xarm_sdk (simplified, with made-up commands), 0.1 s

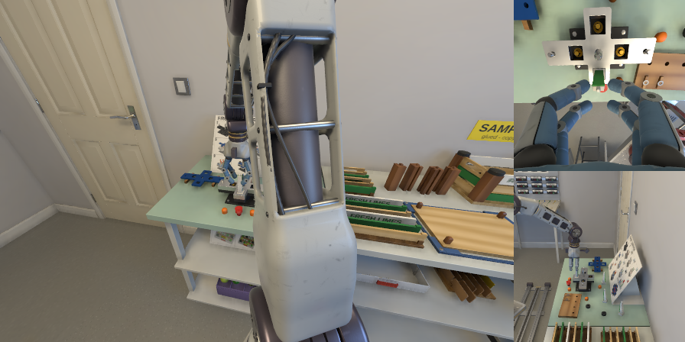R 693 -290 140, -1 5 -100, -90 -44 -1, 25, tips 18 -21 146, 18 20 146, -18 20 146, -18 -20 147. Base. Head -52 31. Camera 295 119 511, 52 -68 -51, -79 -61 0
arm.set_servo_cartesian([693.3, -290.3, 139.7, -179.2, 2.6, -64.1])
arm.set_gripper_position(169)
arm.move_thumb(18.2, -20.7, 146.0)
arm.move_index(18.4, 20.4, 146.1)
arm.move_middle(-18.4, 19.8, 146.4)
arm.move_ring(-18.4, -19.6, 146.8)
base.move(0.0, 0.0, 0.0)
head.move(-52.4, 31.0)

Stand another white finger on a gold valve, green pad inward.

arm.set_servo_cartesian([699.2, -300.4, 158.7, -179.2, 2.6, -64.1])
arm.set_gripper_position(162)
arm.move_thumb(18.2, -19.8, 147.0)
arm.move_index(18.4, 20.1, 146.1)
arm.move_middle(-18.4, 20.0, 146.3)
arm.move_ring(-18.4, -19.1, 146.5)
